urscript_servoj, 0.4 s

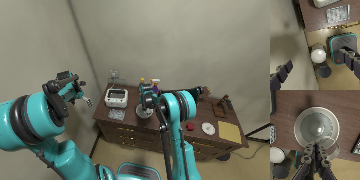R joints -22 50 141 0 90 22, 568 40 130, 0 -1 -100, 0 -100 1, 2. L joints 36 18 127 0 90 -36, 414 453 295, 0 0 -100, 0 -100 0, 116. Torso joints 264. Camera 51 17 968, 64 13 -76, 19 -98 0
servoj([-0.3863, 0.8671, 2.4527, -0.0043, 1.5708, 0.3881]) # right
rq_move(250) # right
servoj([0.6228, 0.3069, 2.2115, 0.0003, 1.5699, -0.6235]) # left
rq_move(0) # left
set_torso([0.264])

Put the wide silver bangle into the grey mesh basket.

servoj([-0.5696, 0.9413, 2.3594, 0.0014, 1.5675, 0.5707]) # right
rq_move(255) # right
